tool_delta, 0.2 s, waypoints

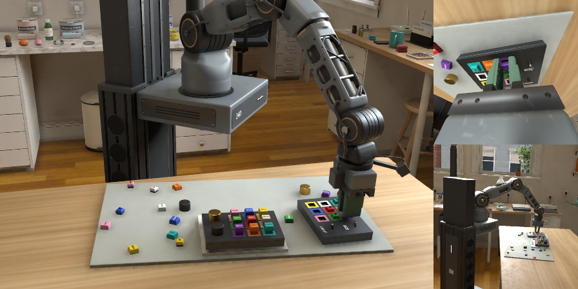R 290 542 962, 0 100 0, 19 0 -98, 14. Base. Camera 1392, 0 38 92, 100 -1 0

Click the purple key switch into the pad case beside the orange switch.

R500500506500500500486 B500500500
